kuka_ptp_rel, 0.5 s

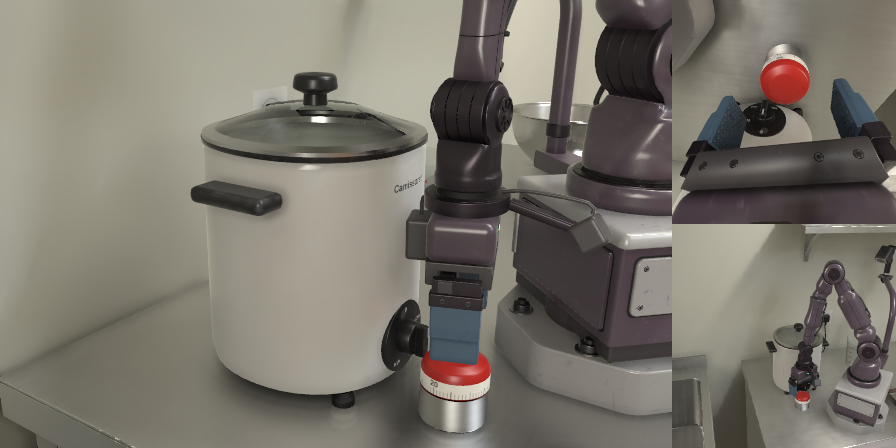R joints -12 26 10 145 -23 11 70, 209 81 99, -2 -1 -100, 45 89 -2, 94. Camera 431 600 370, -20 -93 -32, -98 20 1

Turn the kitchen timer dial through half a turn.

PTP_REL {A1 -4.80, A2 4.53, A3 -5.21, A4 -0.30, A5 -3.20, A6 -5.79, A7 0.18}
